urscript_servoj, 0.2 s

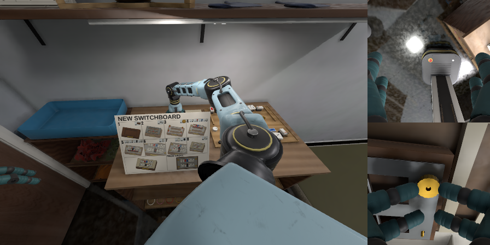R joints 80 62 -106 55 -77 71 -54, 485 -517 43, -7 5 -100, -70 -71 1, 19, tips 19 -18 109, 19 18 109, -19 14 107, -19 -13 107. L joints 118 30 -115 84 -65 83 -42, 523 142 271, 0 0 -100, 0 -100 0, 112, tips 19 66 131, 19 -66 131, -19 -66 131, -19 66 131. Torso joints 703. Base. Head -54 46. Camera 101 -66 625, 40 -57 -72, -81 -58 0
servoj([1.3996, 1.0737, -1.8495, 0.9685, -1.3424, 1.2410, -0.9370]) # right
rq_move(212) # right
set_thumb([0.019, -0.018, 0.109]) # right
set_index([0.019, 0.018, 0.109]) # right
set_middle([-0.019, 0.014, 0.107]) # right
set_ring([-0.019, -0.013, 0.107]) # right
servoj([2.0526, 0.5201, -2.0020, 1.4722, -1.1394, 1.4496, -0.7358]) # left
rq_move(0) # left
set_thumb([0.019, 0.066, 0.131]) # left
set_index([0.019, -0.066, 0.131]) # left
set_middle([-0.019, -0.066, 0.131]) # left
set_ring([-0.019, 0.066, 0.131]) # left
set_torso([0.703])
set_base([0.000, 0.000, 0.0000])
set_head([-0.9490, 0.7994])

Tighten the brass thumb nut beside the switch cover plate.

servoj([1.3918, 1.0736, -1.8377, 0.9601, -1.3025, 1.1990, -0.3163]) # right
rq_move(246) # right
set_thumb([0.019, -0.015, 0.107]) # right
set_index([0.019, 0.015, 0.107]) # right
set_middle([-0.019, 0.015, 0.108]) # right
set_ring([-0.019, -0.014, 0.108]) # right
servoj([2.0531, 0.5197, -2.0018, 1.4728, -1.1394, 1.4497, -0.7349]) # left
set_base([0.000, 0.000, -0.0004])
set_head([-0.9463, 0.7989])
